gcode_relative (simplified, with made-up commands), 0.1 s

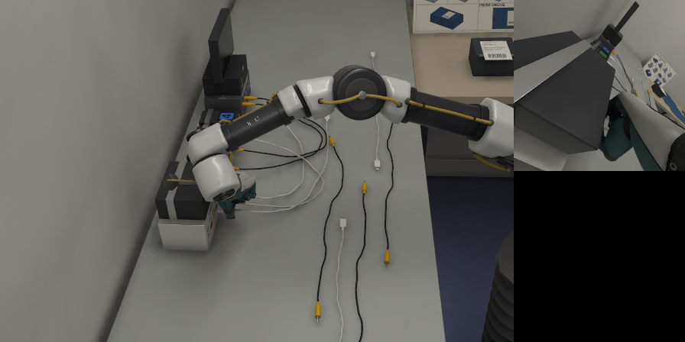R 448 -609 891, -7 -2 -100, -77 -63 7, 0, tips 17 40 107, 19 53 109, 6 45 63, -10 43 57, -22 42 52. Base. Camera 1056 246 1815, -49 -62 -62, -74 67 -8

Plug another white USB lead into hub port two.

G91 G1 X0.1 Y-0.6 Z0.0
